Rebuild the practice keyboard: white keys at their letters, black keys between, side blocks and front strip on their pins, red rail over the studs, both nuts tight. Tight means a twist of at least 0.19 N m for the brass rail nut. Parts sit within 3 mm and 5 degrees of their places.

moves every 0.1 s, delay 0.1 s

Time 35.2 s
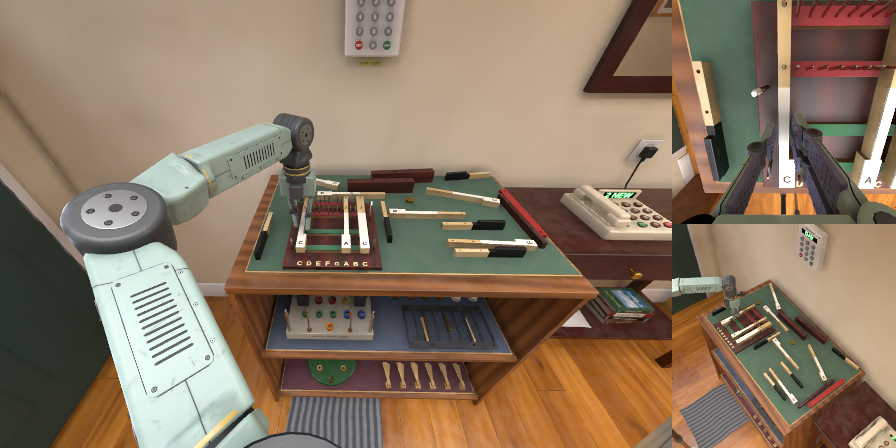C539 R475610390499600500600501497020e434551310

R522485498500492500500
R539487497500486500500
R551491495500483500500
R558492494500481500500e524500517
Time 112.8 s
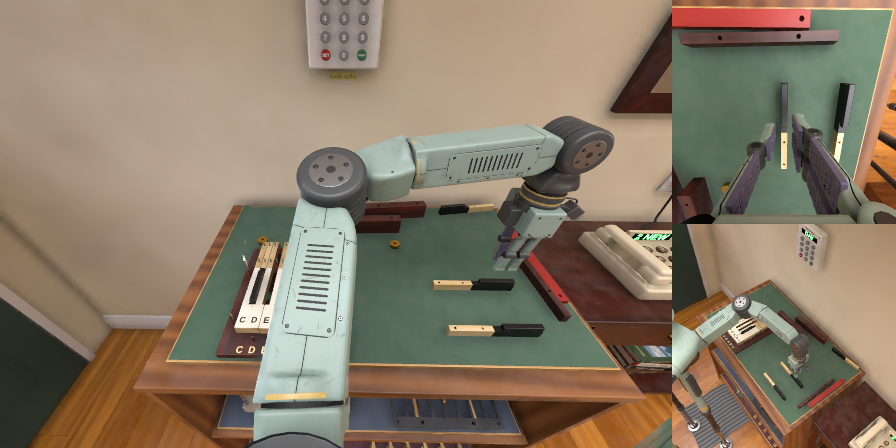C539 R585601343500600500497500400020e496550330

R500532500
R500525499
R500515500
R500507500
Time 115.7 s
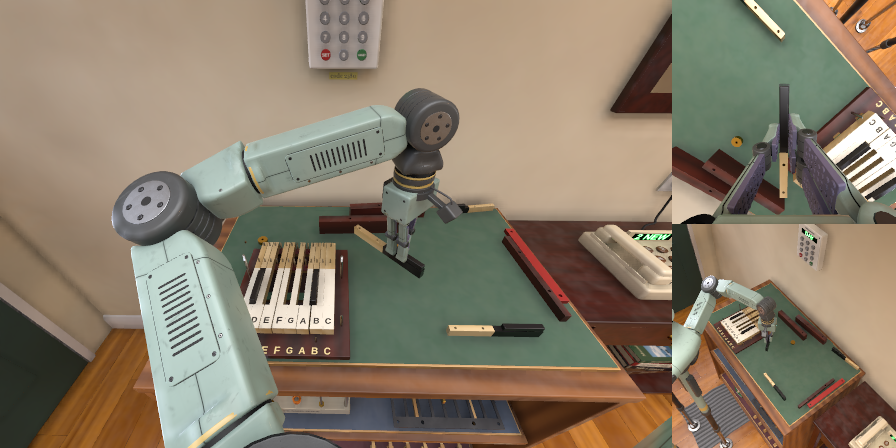C539 R523588341503600501418503443010e435551312

R438501497500527500500e456500457
R439503498500526500500e461501455
R438507498500526500500e465498451
R446513498500523501500e472503458
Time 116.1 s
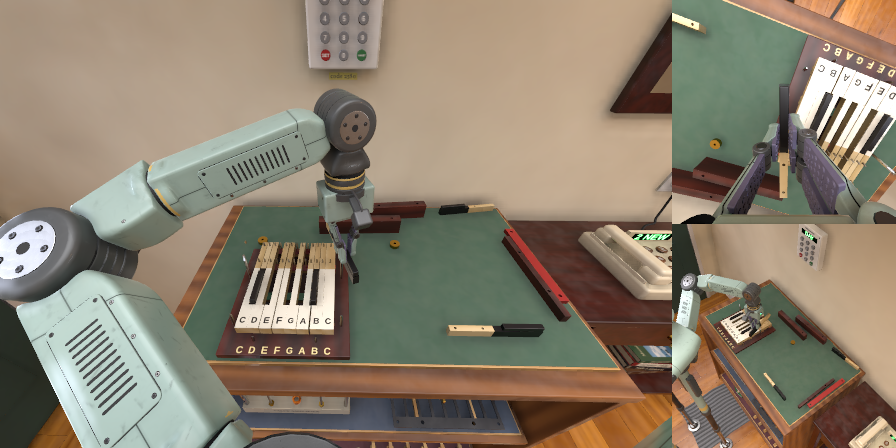C539 R496589340504600500402504479010e417551292

R456517498501519501500e479502464
R474518500501511501500e488502478
R489516500500505501500e494504491
R497511500
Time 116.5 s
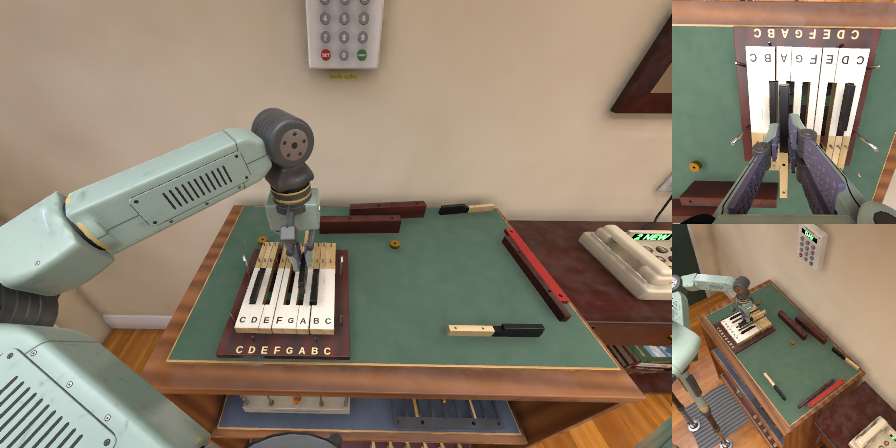C539 R480596340503600500400503502010e411553282

R499505500500500500500
R500501500
hold
hold
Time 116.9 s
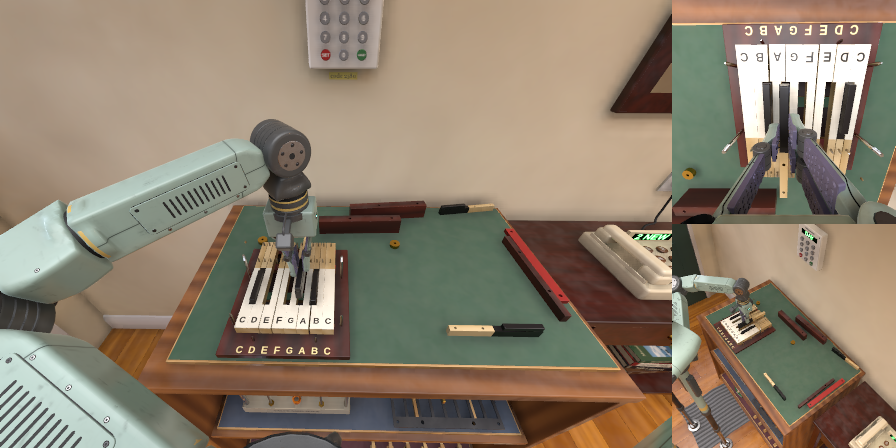C539 R479598340503600500400503503010e411554281

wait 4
R500501500
R499502500
R499504500
R500505500
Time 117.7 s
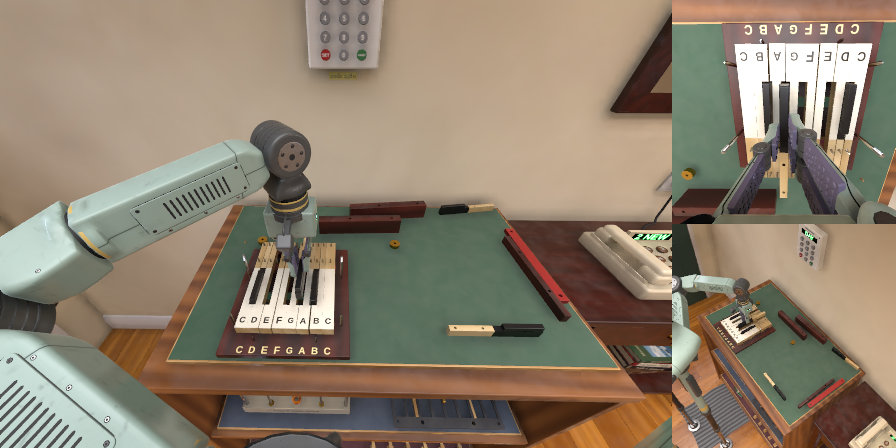C539 R479599340503600500400503503010e411554281

R500507500
R500508499
R500509499
R500510500
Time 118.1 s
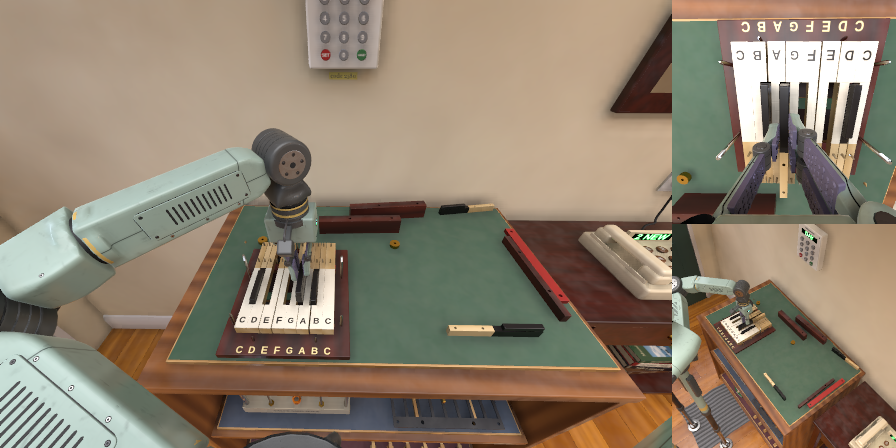C539 R479602340503600500400503503010e410556281

R500510501
R500510500
R500507500
R500505500
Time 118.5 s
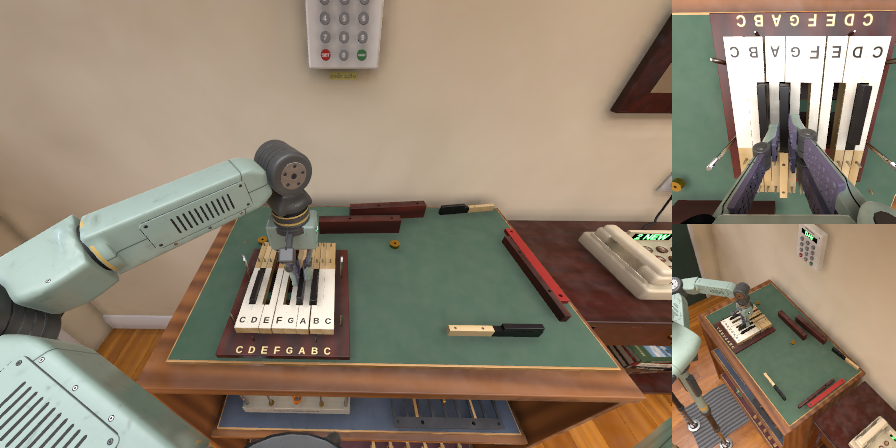C539 R479606340503600500400503503010e410558281

R500504500
R500504500
hold
hold
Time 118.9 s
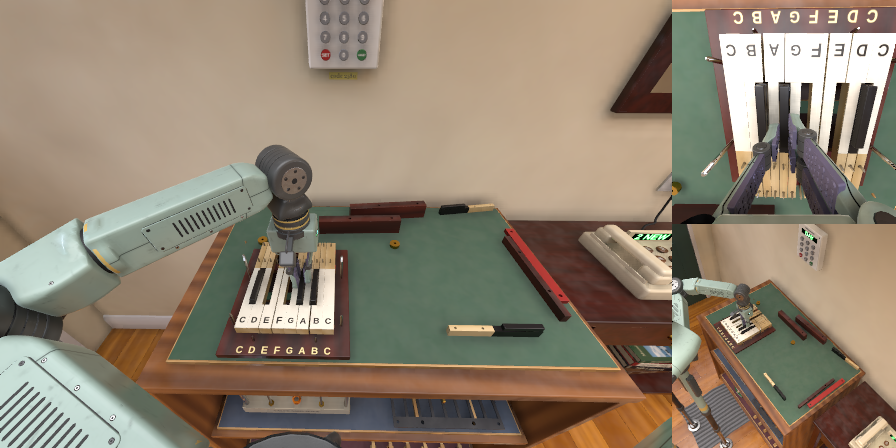C539 R479608340503600500400503503010e409559281

hold
R500500500500500500514
R500500500500500500503
hold
hold
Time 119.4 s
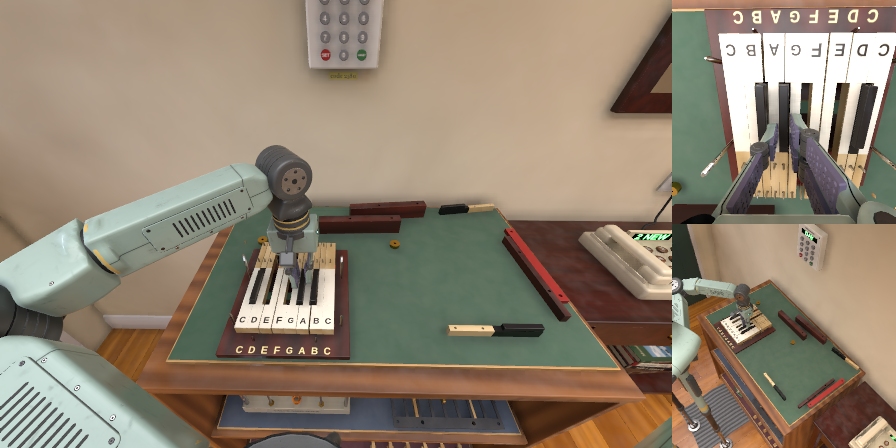C539 R479608340503600500400503503014e409559281

hold
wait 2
R502492500
R506484498500498500500
R522483494500490500500
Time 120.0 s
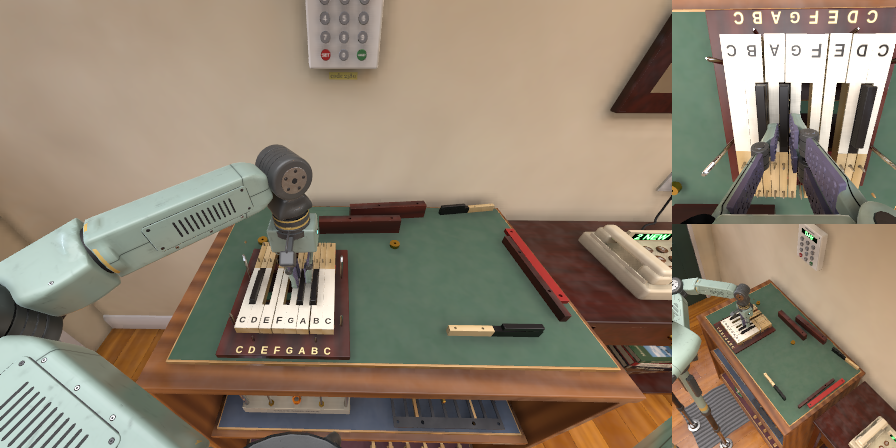C539 R480606340503600500400503503013e410558282

R540487491500483500507
R554490489499477500500
R559491487499475500500e530477534
R561492486499474500500e534484538
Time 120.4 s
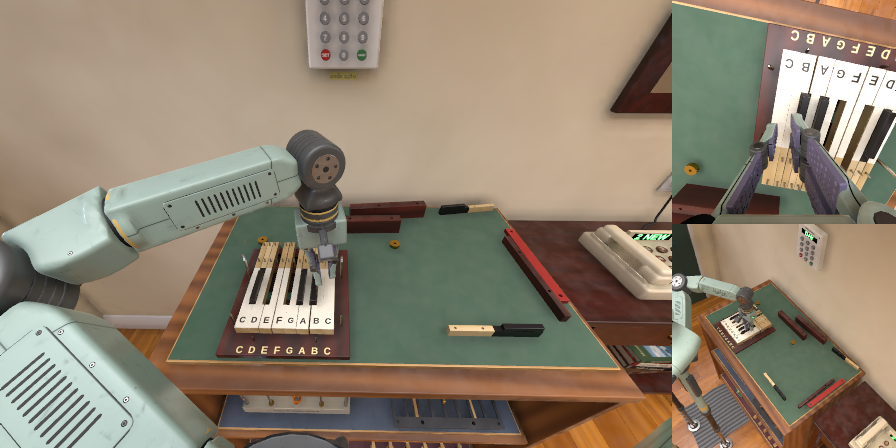C539 R498600335503600500403502475020e420547293

R562494486499473500500e538494543
R564494485499473500500e544502547
R562494486500474500500e548499542
R561495486500473500500e552499538
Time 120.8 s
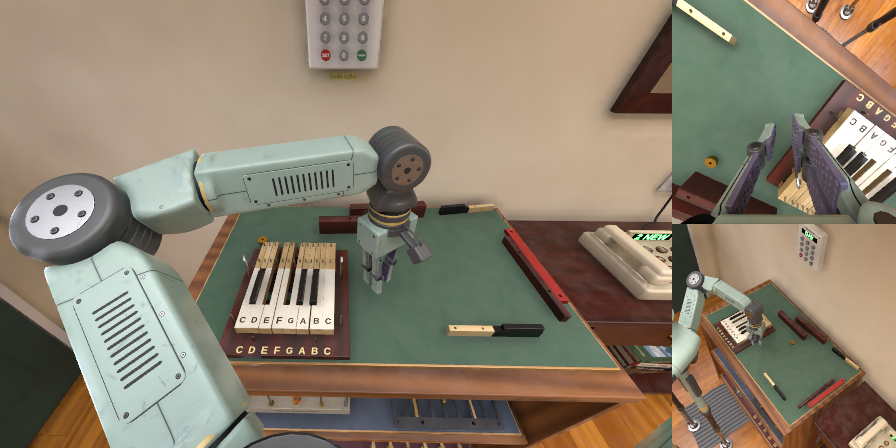C539 R525597329501600500420501440020e439544311

R563496486500472500500e557501536
R563497486500473500500e560499530
R562497486500473500500e563502525
R562498486500473500500e563499518
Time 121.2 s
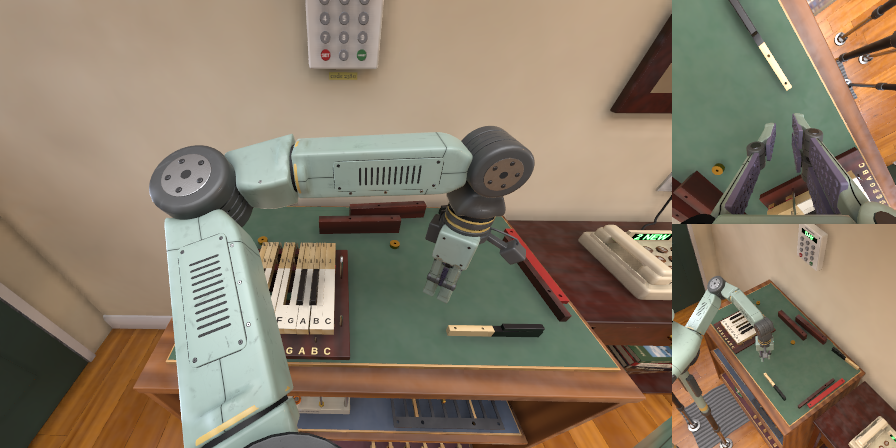C539 R552595322500600500451500413020e466544325

R563500486500473499500e564500513
R558501487500475499500e559502508
R549503489500479499500e549502503
R532508494501486499500e531503501
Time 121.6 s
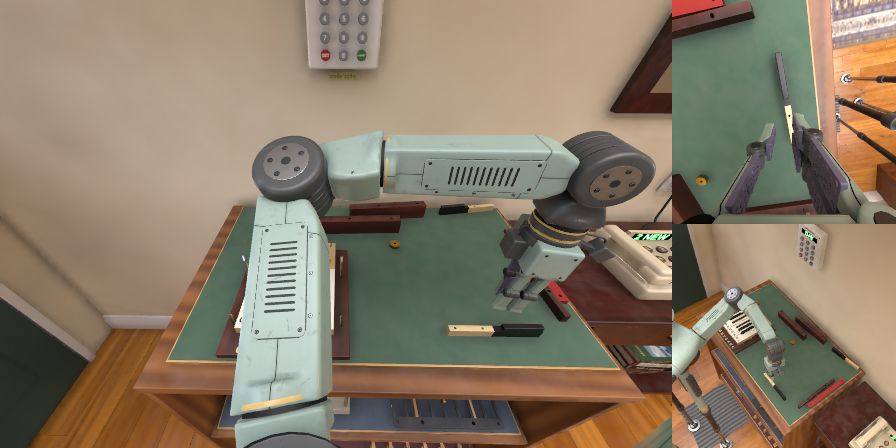C539 R578595316499600499487499401020e492544328

R515511498501493499500e513503501
R505509500
hold
hold
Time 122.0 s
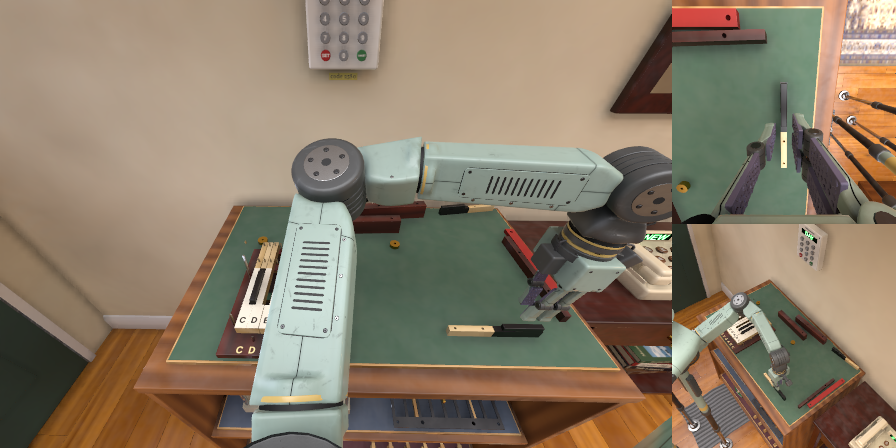C539 R585599314500600500497500400020e496545328

hold
hold
hold
hold
R500510501
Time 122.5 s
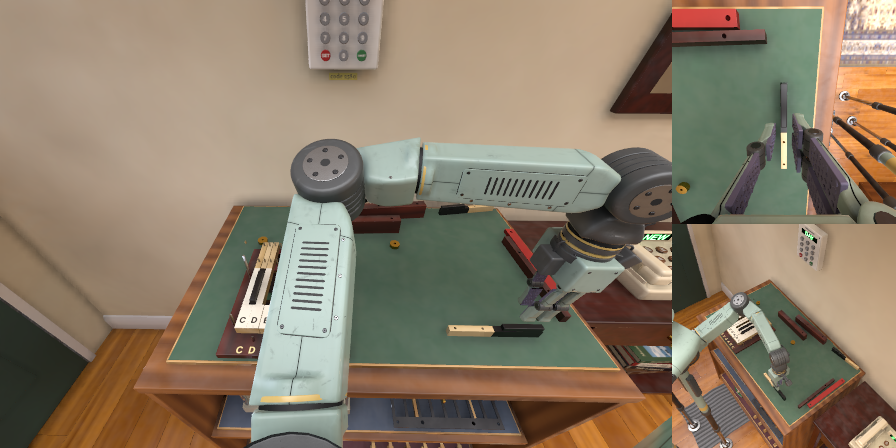C539 R585599315500600500497500400020e496545329

R500522501
R500530501
R500531500
R500524500
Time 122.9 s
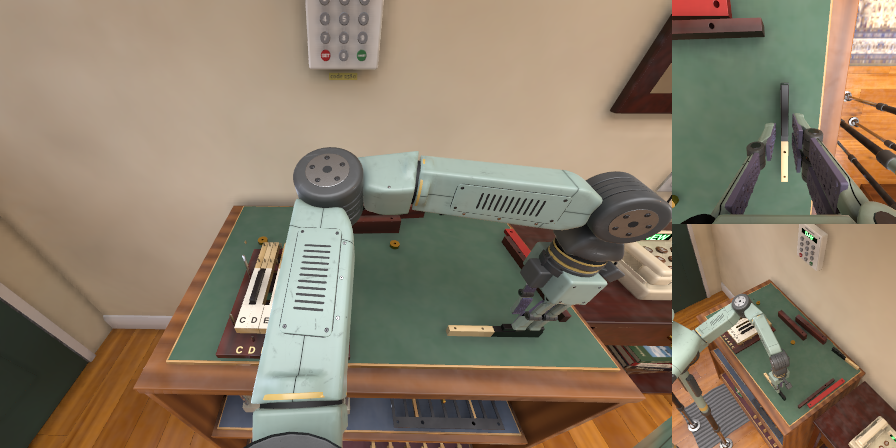C539 R585610315500600500497500400020e496550330

R500515500
R500507500
hold
hold
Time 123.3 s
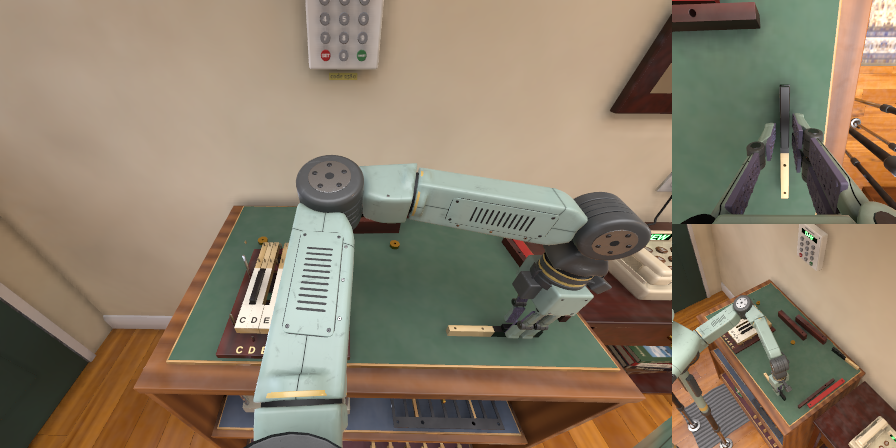C539 R585614315500600500497500400020e496552331

R500499500500500500480
hold
R500500500
hold
hold
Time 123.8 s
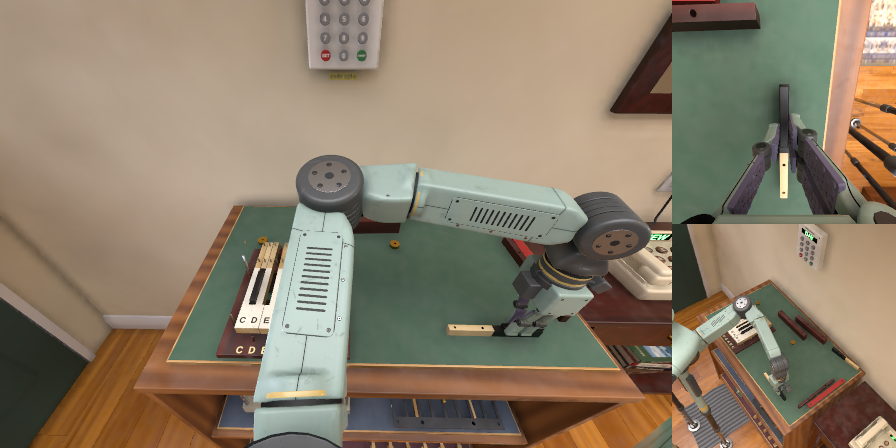C539 R585614315500600500497500400011e496552331

hold
hold
hold
R499490500
R496479501500501500500
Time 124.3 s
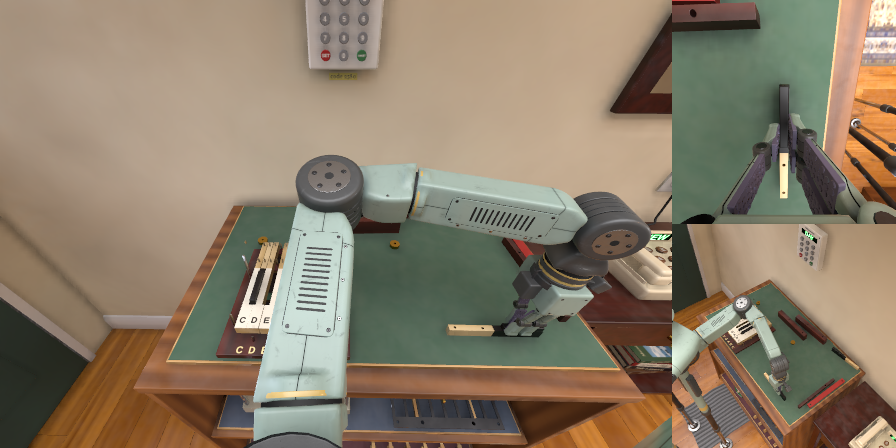C539 R585614315500600500497500400010e495551331

R483471504500507500500
R467468507500513500500
R453470510499518500500
R445475512499522501500
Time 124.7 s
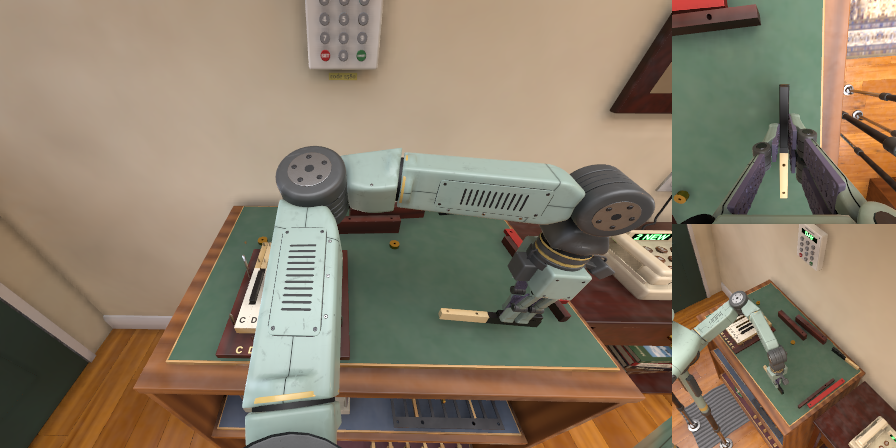C539 R575601317501600501483501401010e482547329

R442480513500524501500
R440483513500524501500
R438486513500525500500
R438488513500525500500e444506477
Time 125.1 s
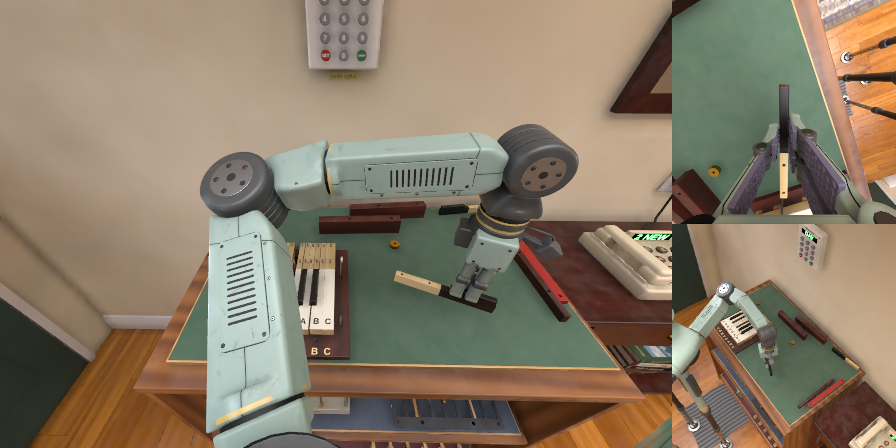C539 R549592323501600501450501413010e457551325

R438490513500525501500e444493467
R437491513500525501500e447496464
R438493513500525501500e451499462
R437496514500526500500e453497456
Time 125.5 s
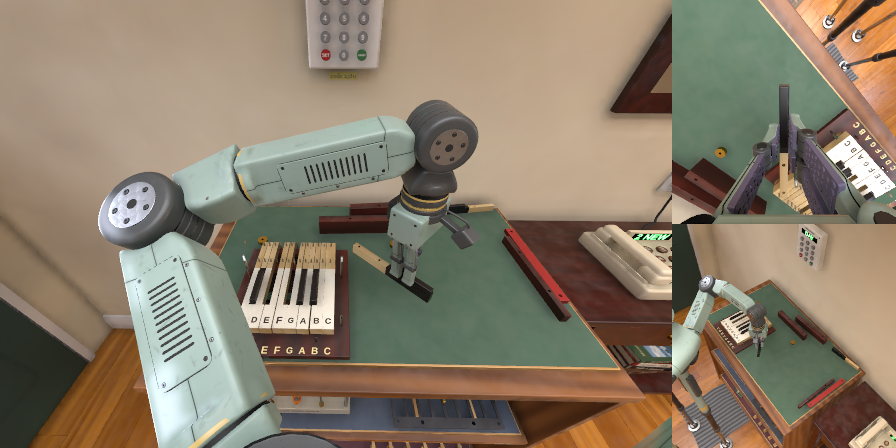C539 R523588329502600500422502437010e433551310

R437498514500526500500e458494452
R437500513500525501500e464494452
R438503513500524501500e470502458
R438507514501525500500e474504459
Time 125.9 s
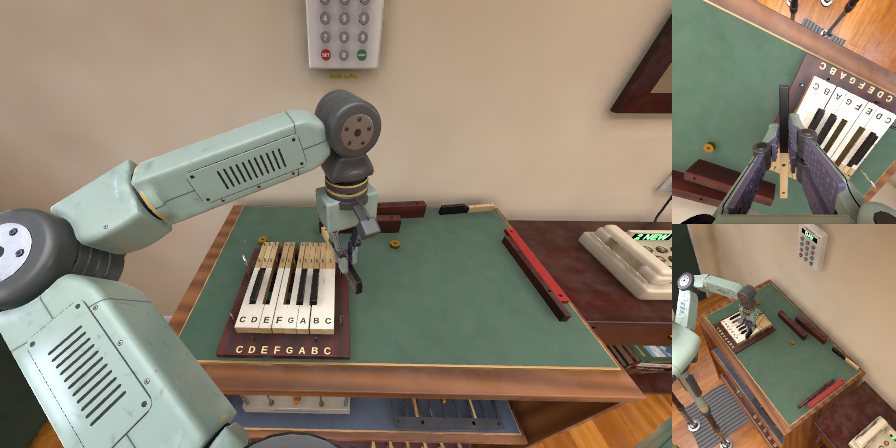C539 R495587335502600500404502471010e416550290

R447514512501522500500e480508467
R457519509501517501500e486504472
R473521506500511501500e492502482
R488518503500505501500
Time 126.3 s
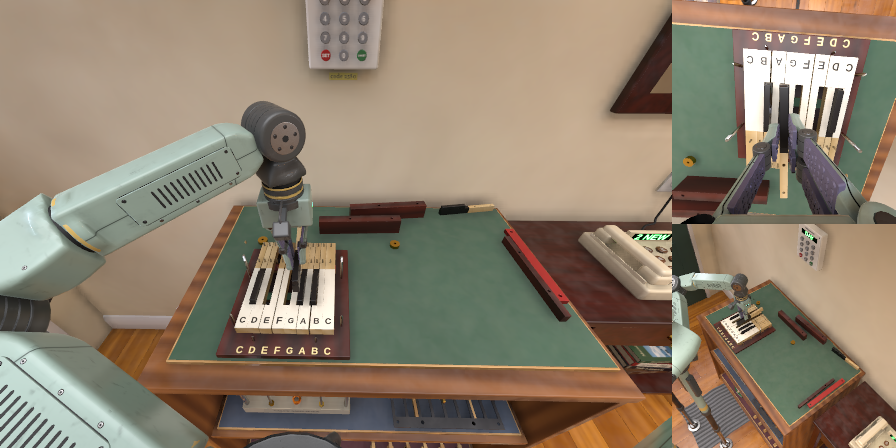C539 R476593339503600500400503498010e410552279

R498511501
R500505500
R500502500
hold
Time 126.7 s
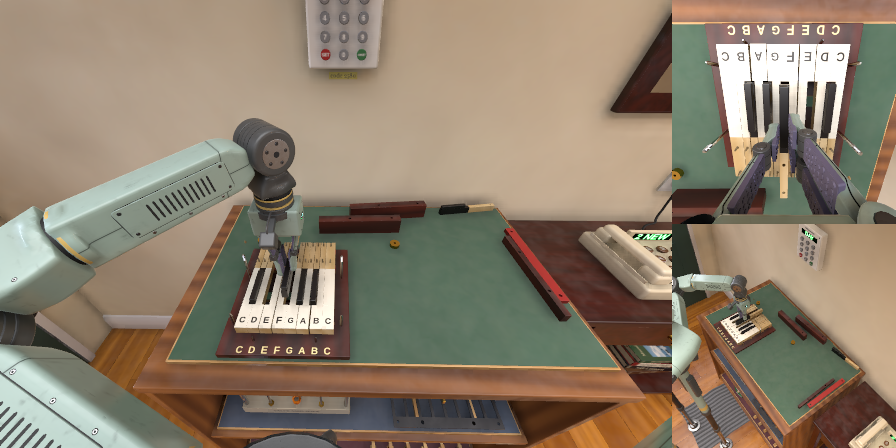C539 R473598340502600500400502503010e409554277

hold
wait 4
R500501499
R500502498500500499500
R500504498
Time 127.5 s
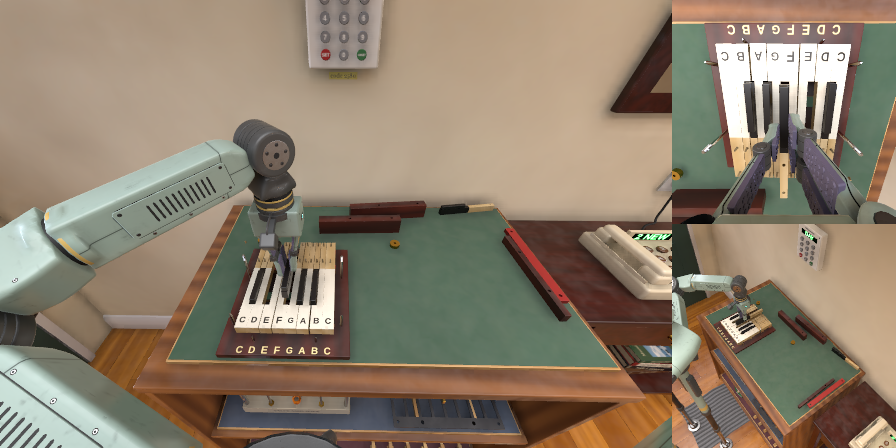C539 R473598340502600500400502503010e409554277

R500505499
R500506500
R500507501
R500509500
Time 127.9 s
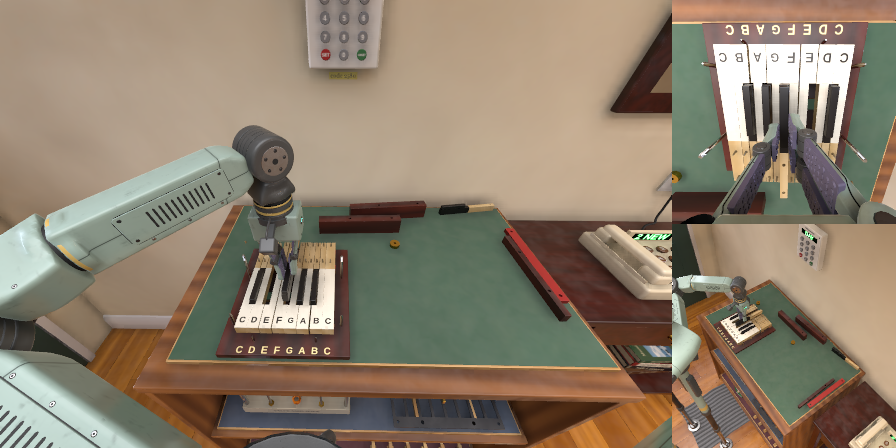C539 R473601340503600500400503503010e408556277

R500510500
R500510500
R500510500
R500508500
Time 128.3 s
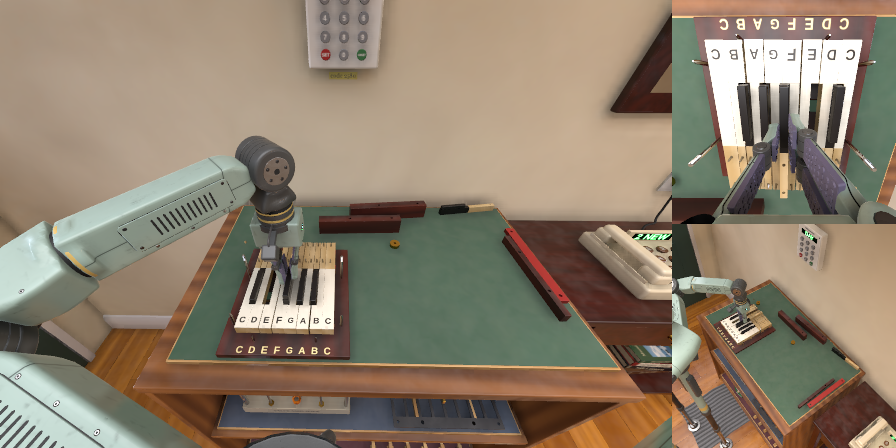C539 R473605340503600500400503503010e408558277

R500505500
R500504500
R500503500
hold
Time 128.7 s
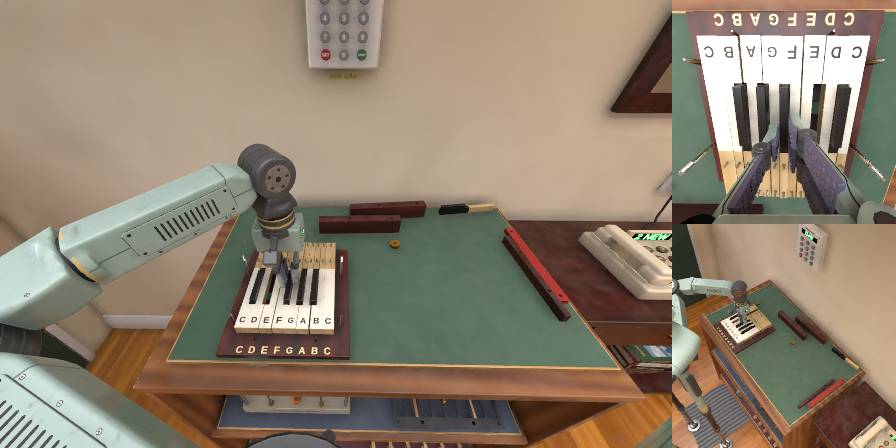C539 R473607340503600500400503503010e407559277

hold
hold
R500500500501500500515
R500500500500500500503
R500500500500500500500
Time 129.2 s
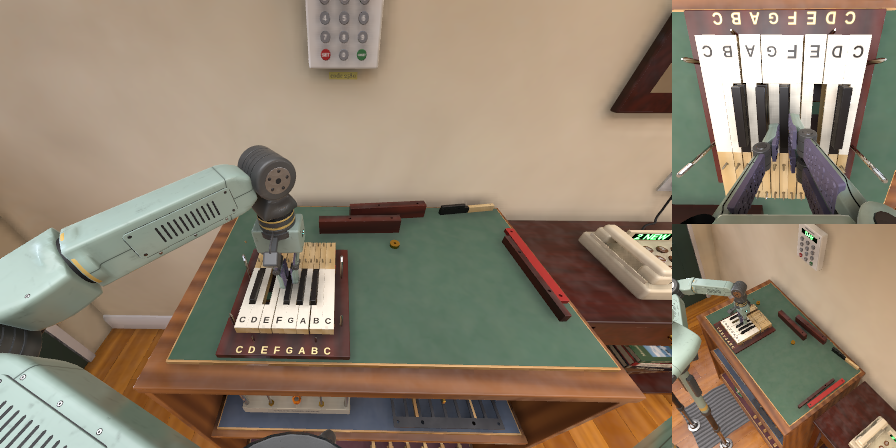C539 R473608340503600500400503503011e407559277

hold
hold
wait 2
R501492500
R503485502500498500500
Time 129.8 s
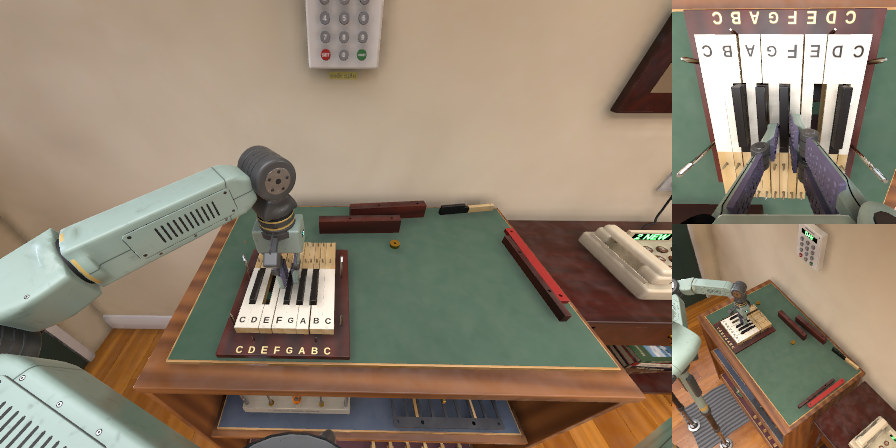C539 R473607340503600500400503503013e407558277

R514484511500491500500
R527487522499484500507
R538490530499478500500
R544491535499473501500
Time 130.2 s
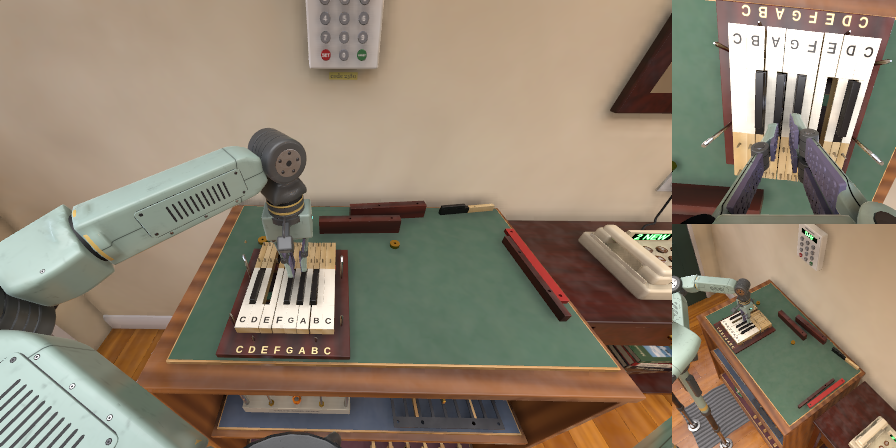C539 R481601346503600500401503486016e415551288

R547492537500471501500
R547494537501471500500
R547495538501470500500e542498543
R546496537500471500500e544503541
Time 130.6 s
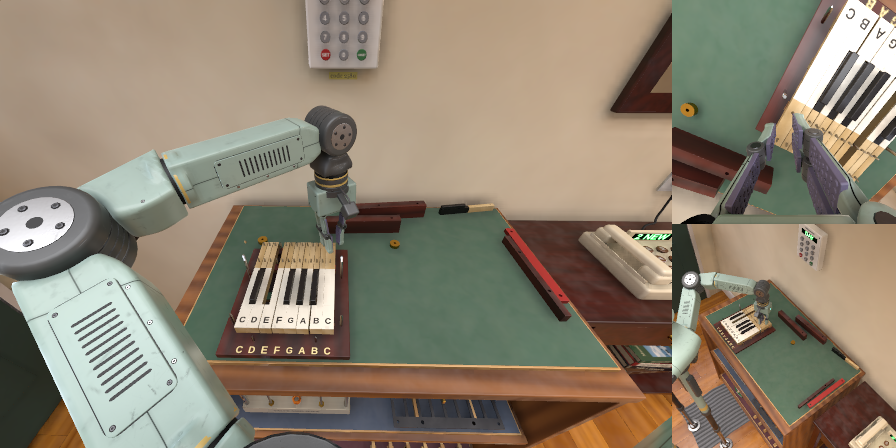C539 R501598362502600500416501445020e433546307

R547497537500471500500
R548497538501471501500
R547497538501471501500
R548498539501470501500
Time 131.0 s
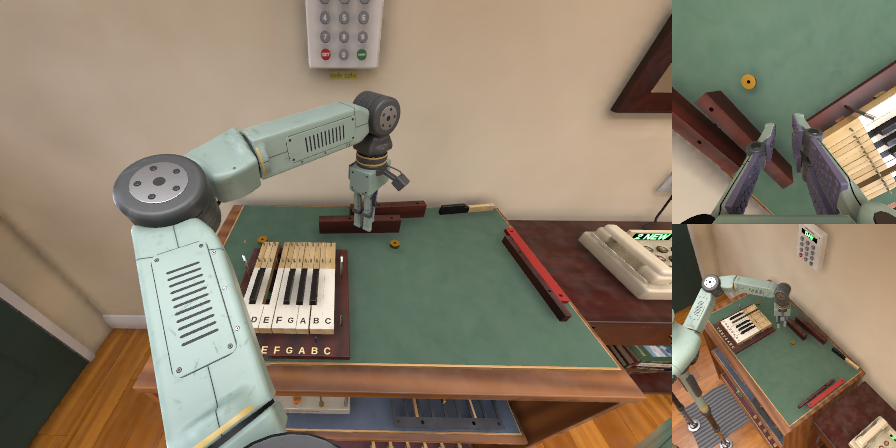C539 R522596378501600499447500415020e457545322

R546500538501471501500
R546501537501472500500
R544503535502473500500
R540505533502475500500
